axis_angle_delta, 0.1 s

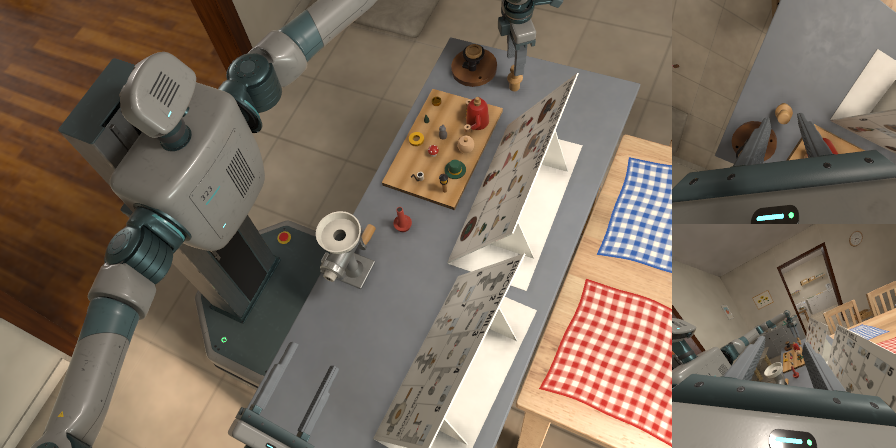R 543 -295 1189, -1 100 0, 84 1 -55, 70. L 544 664 884, 0 0 -100, 60 -80 0, 50. Base. Camera 925 -473 2275, -37 34 -86, 87 46 -19

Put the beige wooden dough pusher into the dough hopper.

right position: 0.0 0.0 0.0; rotation: 1.00 0.04 0.04 0.1
left position: 0.0 0.0 -2.4; rotation: -0.19 -0.98 0.01 0.1
base: 0.0 0.0 0.0
